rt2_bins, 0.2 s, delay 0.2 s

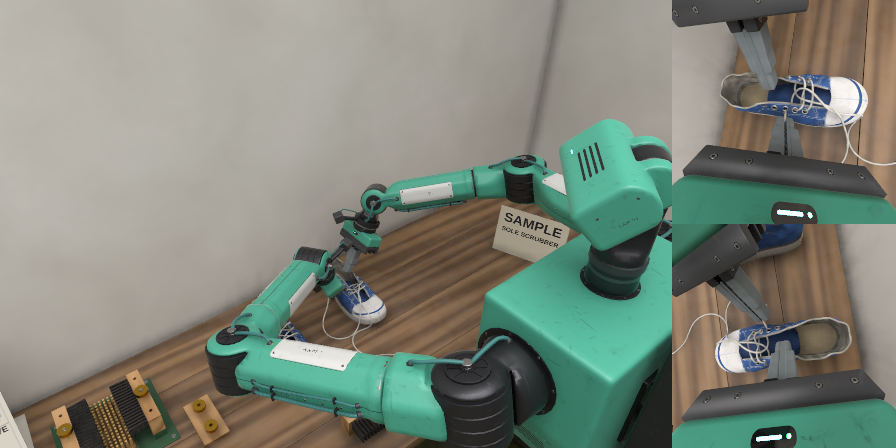R 718 -11 101, 1 44 -90, 100 -1 1, 0. L 690 52 88, 28 -49 -82, -94 3 -34, 1. Base. Camera -200 650 1073, 67 -46 -59, -58 -81 -3

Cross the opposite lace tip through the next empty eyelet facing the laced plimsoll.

0 128 128 128 128 128 128 254 129 124 125 123 128 127 254 128 128 128
